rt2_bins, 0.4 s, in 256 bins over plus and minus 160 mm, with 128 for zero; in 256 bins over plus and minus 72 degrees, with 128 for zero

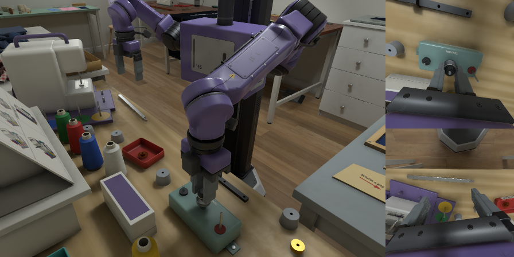R 379 -190 163, 0 0 -100, 0 100 0, 94. L 614 342 91, 0 0 -100, 18 98 0, 26. Base. Camera 932 574 498, -65 -54 -53, -64 77 1

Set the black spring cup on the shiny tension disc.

0 128 128 128 128 128 128 0 128 128 127 128 128 128 146 128 128 128
